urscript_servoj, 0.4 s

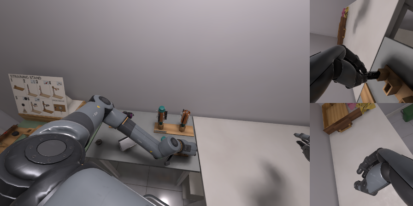R joints 4 43 1 123 22 -89 145, 576 -396 341, 79 31 -54, -8 -81 -58, 17, tips 17 30 124, 25 64 124, 6 63 124, -13 40 66. L joints 52 46 -103 106 -19 -35 47, 466 -13 94, 57 8 -82, -17 98 -3, 2, tips 17 -39 124, 24 -58 124, 6 -56 124, -13 -40 65. Torso joints 799. Base. Camera 124 36 757, 64 32 -70, 44 -90 0
servoj([0.0647, 0.7552, 0.0090, 2.1423, 0.3893, -1.5462, 2.5278]) # right
rq_move(209) # right
set_thumb([0.017, 0.030, 0.124]) # right
set_index([0.025, 0.064, 0.124]) # right
set_middle([0.006, 0.063, 0.124]) # right
set_ring([-0.013, 0.040, 0.066]) # right
servoj([0.9099, 0.7974, -1.7897, 1.8494, -0.3393, -0.6144, 0.8226]) # left
rq_move(250) # left
set_thumb([0.017, -0.039, 0.124]) # left
set_index([0.024, -0.058, 0.124]) # left
set_middle([0.006, -0.056, 0.124]) # left
set_ring([-0.013, -0.040, 0.065]) # left
set_torso([0.799])
set_base([0.000, 0.000, 0.0000])

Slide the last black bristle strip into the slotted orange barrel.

servoj([0.9499, 0.8275, -1.7933, 1.9149, -0.2870, -0.6425, 0.7993]) # left
rq_move(255) # left
set_thumb([0.018, -0.047, 0.122]) # left
set_index([0.024, -0.055, 0.123]) # left
set_middle([0.006, -0.052, 0.123]) # left
set_ring([-0.013, -0.040, 0.061]) # left
set_base([0.000, 0.000, -0.0003])
